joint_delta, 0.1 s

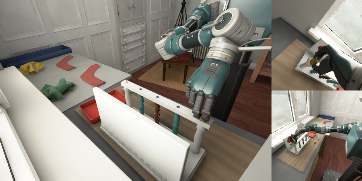R joints 66 11 -58 89 30 -96 57, 618 60 209, -1 -1 -100, 100 -1 -1, 19, tips 15 29 124, 24 64 125, 6 61 125, -9 40 63, -21 39 57. Torso joints 712. Base. Camera 952 134 484, -59 -59 -55, -68 73 -5

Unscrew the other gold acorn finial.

R493542519511595603316485t501517495i498489497m500490496r500500498l501500498 B500500500
